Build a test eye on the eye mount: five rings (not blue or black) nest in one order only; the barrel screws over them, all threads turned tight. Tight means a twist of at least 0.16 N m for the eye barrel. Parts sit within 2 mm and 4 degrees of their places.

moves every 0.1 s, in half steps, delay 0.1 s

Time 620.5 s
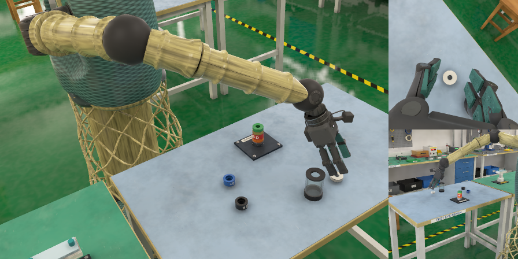C536 R582700459542589482460500408061e451597461

hold
R508522498
R514544496
R514548496
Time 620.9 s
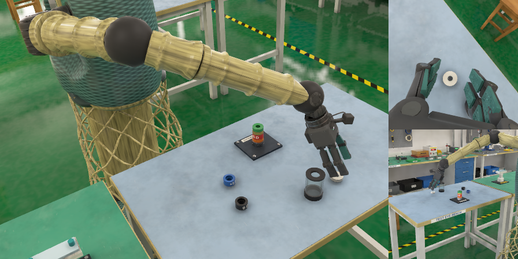C536 R583703459542589482460500408061e451599461

R512536497
R506518499
R500506500
hold
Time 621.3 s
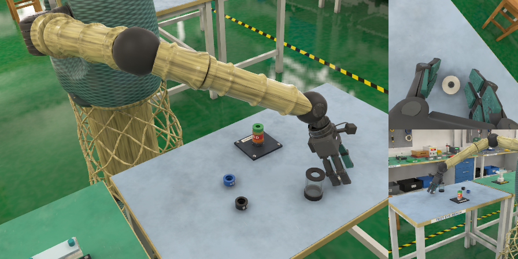C536 R585710458542589482460500408061e454606463

hold
R500498500500500500465
hold
hold
hold
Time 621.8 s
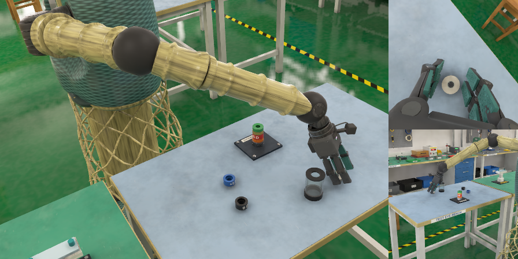C536 R585709458542589482460500408037e454605463

R498496501
R496474505
R491450512500498500500
R471440533500496500500e477432497
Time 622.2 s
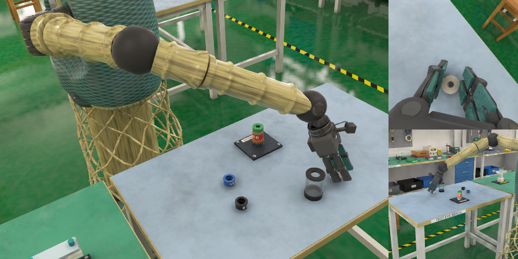C536 R585707459542589482460500408034e454604462

R451444554500496500500
R440456567501494502500
R436470572501492502500
R434478573501492502500
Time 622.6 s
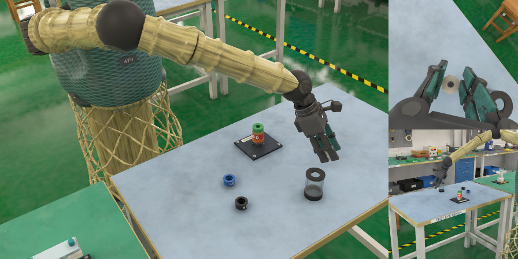C536 R576696469543589483463500407034e448587462

R432480574501494502500
R431480577501494502500
R431480577501494502500
R435480575501494502500
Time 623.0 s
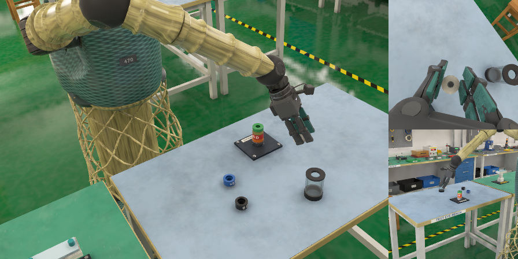C536 R561691486544589485468500405034e442573463

R437480571501494502500e485452518
R446484562501496502500
R460488546
R479494524501498502500
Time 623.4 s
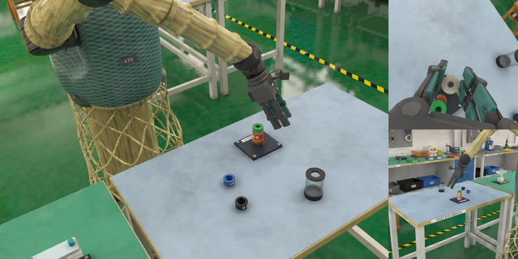C536 R547687501544589486471500404034e438562467

hold
hold
R489502504
R473502506
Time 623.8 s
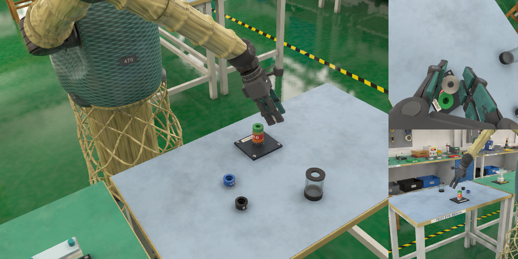C536 R545686504544589487472500404034e437561467

R465504507
R462506506
R471508505
R478510506
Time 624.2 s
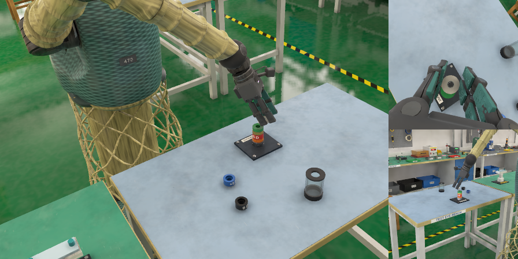C536 R538687505544589487472500404034e434559466

R486512504
R494512501
R500512500
R501510502
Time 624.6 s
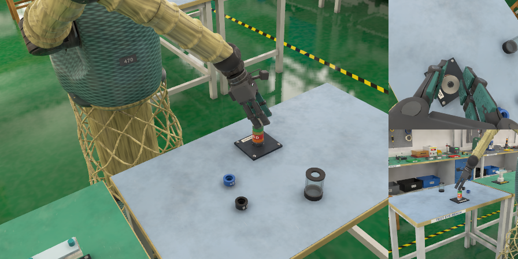C536 R534690506544589487472500404034e433560464

R501510502
R500510500
hold
hold
